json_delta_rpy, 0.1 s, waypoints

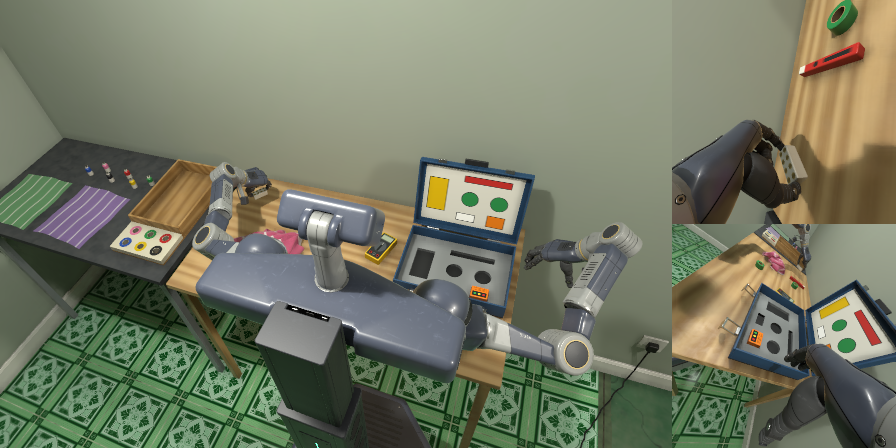R 450 -447 154, 0 0 -100, 28 96 0, 96, tips 15 -12 123, 21 106 124, 4 106 125, -13 107 122, -28 104 102. L 598 585 67, 26 31 -91, -78 63 0, 32, tips 15 -14 124, 15 -80 125, 6 -43 64, -9 -41 58, -21 -40 52. Base. Camera -428 -274 1250, 59 32 -74, 37 -92 -10

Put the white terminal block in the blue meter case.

{"right": {"position": {"x": -0.2, "y": -0.8, "z": -0.6}, "rotation": {"roll": 0.1, "pitch": 0.0, "yaw": 0.0}, "thumb": {"thumb_x": -0.1, "thumb_y": 0.1, "thumb_z": 0.0}}, "left": {"position": {"x": -11.9, "y": -49.0, "z": 50.5}, "rotation": {"roll": 0.0, "pitch": 0.5, "yaw": -0.5}, "grip": 0.19, "thumb": {"thumb_x": 0.9, "thumb_y": -17.5, "thumb_z": -2.9}, "index": {"index_x": 2.4, "index_y": 17.7, "index_z": -2.9}, "middle": {"middle_x": 0.0, "middle_y": -1.0, "middle_z": -1.7}, "ring": {"ring_x": -1.0, "ring_y": -0.9, "ring_z": -0.9}, "little": {"little_x": 0.3, "little_y": 0.0, "little_z": -0.2}}, "base": {"forward": 0.4, "left": -0.3, "turn_left": 0.0}}
